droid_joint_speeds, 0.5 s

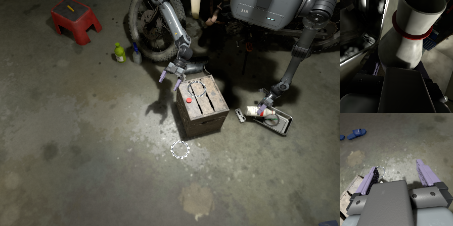R joints 16 67 -71 120 38 -52 60, 454 -332 439, 80 -14 -58, -17 -98 0, 94. L joints -19 10 -4 34 -23 51 90, 199 253 105, 87 -30 -40, 45 13 89, 70. Torso joints 25. Base. Camera 1149 5 1613, -40 -19 -90, -42 91 0

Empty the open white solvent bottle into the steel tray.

[0.00, 0.00, 0.00, 0.00, 0.00, 0.00, 0.00, 0.00, 0.04, 0.01, 0.06, -0.07, -0.12, 0.05, 0.19, 0.35, 0.000, 0.000, 0.000, 0.000]
